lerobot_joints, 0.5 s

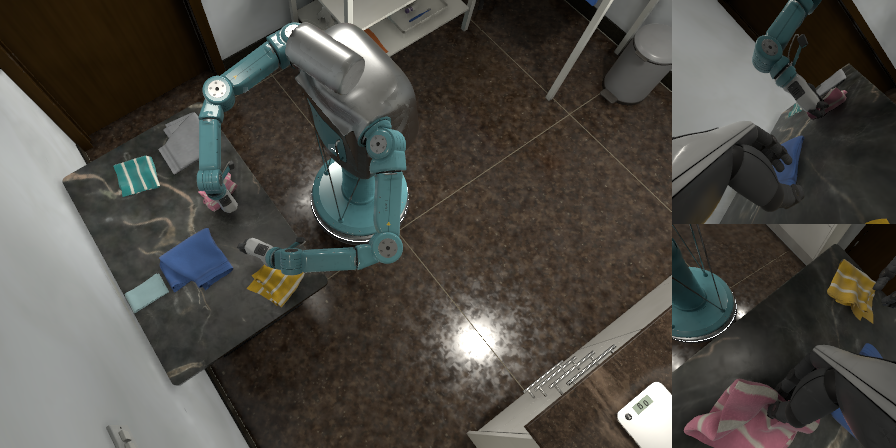R joints 100 3 -105 60 96 -76 -34, 560 -56 800, -1 -60 -80, 0 80 -60, 2, tips 14 32 125, 21 47 124, 4 50 125. L joints 63 52 -53 93 100 -47 -41, 586 192 852, 17 -29 -94, -47 82 -34, 31, tips 15 -24 125, 21 -69 126, 4 -70 125. Torso joints 207. Base. Camera 637 798 2409, -19 -31 -93, -81 58 -3
{"right_j1.pos": 100.4, "right_j2.pos": 3.4, "right_j3.pos": -104.9, "right_j4.pos": 59.6, "right_j5.pos": 96.2, "right_j6.pos": -75.9, "right_j7.pos": -33.9, "right_grip.pos": 2, "right_thumb_x.pos": 14.1, "right_thumb_y.pos": 31.7, "right_thumb_z.pos": 125.3, "right_index_x.pos": 21.4, "right_index_y.pos": 47.0, "right_index_z.pos": 124.4, "right_middle_x.pos": 4.0, "right_middle_y.pos": 49.8, "right_middle_z.pos": 125.4, "left_j1.pos": 63.1, "left_j2.pos": 52.0, "left_j3.pos": -52.6, "left_j4.pos": 92.5, "left_j5.pos": 100.0, "left_j6.pos": -46.8, "left_j7.pos": -40.7, "left_grip.pos": 32, "left_thumb_x.pos": 15.1, "left_thumb_y.pos": -24.0, "left_thumb_z.pos": 124.7, "left_index_x.pos": 21.2, "left_index_y.pos": -69.4, "left_index_z.pos": 125.6, "left_middle_x.pos": 3.9, "left_middle_y.pos": -69.6, "left_middle_z.pos": 125.1, "t1.pos": 206.7, "forward.pos": 0.0, "left.pos": 0.0, "turn_left.pos": 0.0}

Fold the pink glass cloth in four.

{"right_j1.pos": 98.5, "right_j2.pos": -3.6, "right_j3.pos": -106.9, "right_j4.pos": 51.5, "right_j5.pos": 94.4, "right_j6.pos": -78.1, "right_j7.pos": -34.6, "right_grip.pos": 0, "right_thumb_x.pos": 15.7, "right_thumb_y.pos": 46.5, "right_thumb_z.pos": 121.0, "right_index_x.pos": 20.6, "right_index_y.pos": 40.4, "right_index_z.pos": 122.4, "right_middle_x.pos": 4.2, "right_middle_y.pos": 46.1, "right_middle_z.pos": 124.0, "left_j1.pos": 63.1, "left_j2.pos": 52.0, "left_j3.pos": -52.6, "left_j4.pos": 92.5, "left_j5.pos": 100.0, "left_j6.pos": -46.8, "left_j7.pos": -40.7, "left_grip.pos": 32, "left_thumb_x.pos": 15.0, "left_thumb_y.pos": -24.2, "left_thumb_z.pos": 124.7, "left_index_x.pos": 21.2, "left_index_y.pos": -69.5, "left_index_z.pos": 125.6, "left_middle_x.pos": 3.9, "left_middle_y.pos": -69.6, "left_middle_z.pos": 125.1, "t1.pos": 206.8, "forward.pos": 0.1, "left.pos": 0.2, "turn_left.pos": 0.0}
